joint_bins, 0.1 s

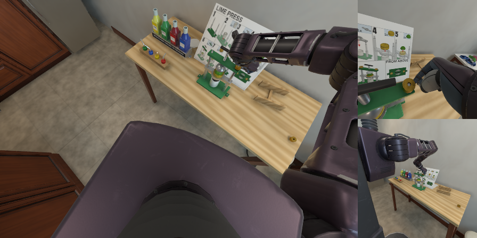R joints 98 12 -124 86 -118 77 -30, 589 -62 228, 25 13 -96, 50 -87 1, 0, tips 8 49 95, 15 40 101, 5 39 53, -9 36 47, -18 35 43. Torso joints 809. Base. Camera 97 17 682, 28 15 -95, 45 -89 0

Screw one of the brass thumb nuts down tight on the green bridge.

128 128 128 128 128 128 128 0 126 124 131 127 132 131 128 129 126 128 128 128 128 128 127 128 128 128 128
